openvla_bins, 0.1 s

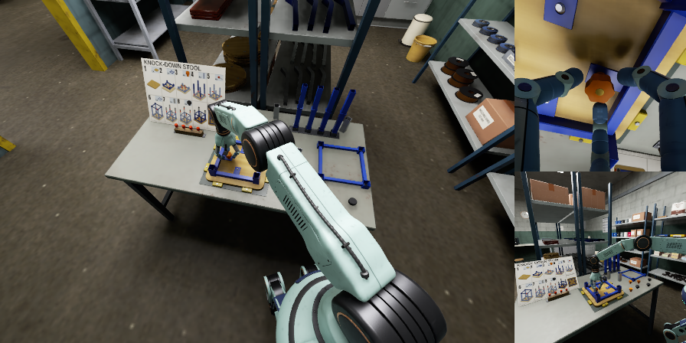R -140 -84 924, 0 55 83, -92 -33 21, 42, tips 0 -29 147, 25 14 147, -25 14 147. Base. Camera 783, 0 -55 -84

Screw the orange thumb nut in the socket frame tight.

128 128 128 127 104 94 74 128 128 128 128 128 128 128 128 128 128 128 128
